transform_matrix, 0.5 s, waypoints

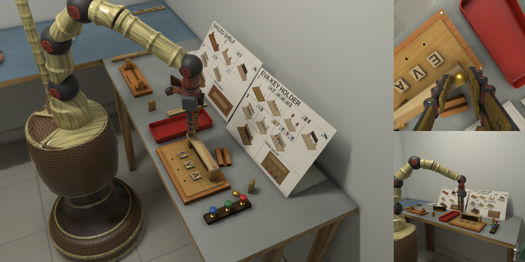R 431 -429 120, 0 0 -100, 56 83 1, 33. Base. Camera 14 -1397 1073, 30 67 -68, 91 -42 0
matrix: -0.829 0.559 0.002 0.431 0.559 0.829 0.005 -0.429 0.001 0.005 -1.000 0.120; gripper: 0.033
base: 0.000 0.000 0.000

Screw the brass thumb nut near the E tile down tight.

matrix: -0.830 -0.557 -0.001 0.431 -0.557 0.830 0.005 -0.429 -0.002 0.005 -1.000 0.120
